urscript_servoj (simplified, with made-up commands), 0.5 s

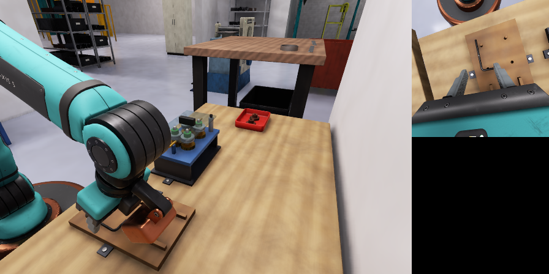R joints 9 14 94 1 99 1, 676 -95 74, -46 8 -89, 17 99 0, 59. Camera 952 -309 412, -29 82 -49, 94 33 0
servoj([0.1557, 0.2434, 1.6480, 0.0095, 1.7263, 0.0091])
rq_move(119)

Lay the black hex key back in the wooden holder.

servoj([0.1551, 0.1072, 1.5433, 0.0066, 1.6101, 0.0096])
rq_move(0)
